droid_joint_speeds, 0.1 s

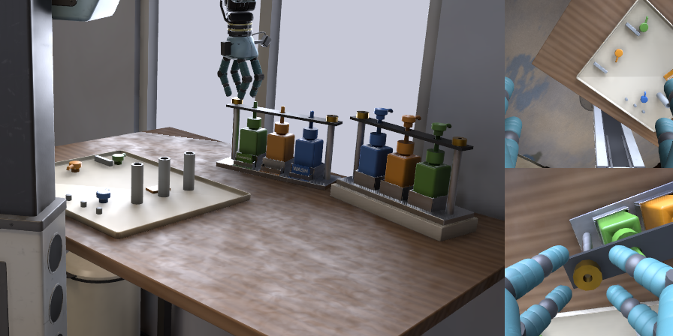R joints 87 31 -114 51 -79 67 -26, 610 -306 181, 4 -6 -100, -70 -71 2, 30, tips 19 -23 131, 19 23 131, -19 23 131, -19 -23 131. L joints 114 38 -95 95 -71 98 -32, 472 145 452, 0 0 -100, 0 -100 0, 112, tips 19 66 131, 19 -66 131, -19 -66 131, -19 66 131. Torso joints 842. Base. Camera -1075 -464 478, 96 7 -28, 9 -99 6

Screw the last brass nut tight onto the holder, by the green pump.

[-0.06, 0.01, 0.14, -0.04, -0.04, 0.06, -2.09, 0.73, 0.000, 0.000, 0.000, 0.000, 0.000, 0.000, 0.000, 0.000, 0.000, 0.000, 0.000, 0.000, 0.00, 0.00, 0.00, 0.00, 0.00, 0.00, 0.00, 0.00, 0.000, 0.000, 0.000, 0.000, 0.000, 0.000, 0.000, 0.000, 0.000, 0.000, 0.000, 0.000, 0.000, 0.000, 0.000, 0.00]
